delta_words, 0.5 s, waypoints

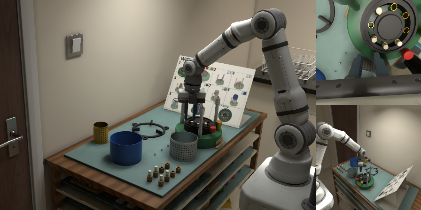R 169 674 1600, 0 100 1, 100 0 4, 24. Base. Camera 815, 2 36 93, 100 -5 0

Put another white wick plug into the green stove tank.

R left 86 up 7 near 174 tipaway 0
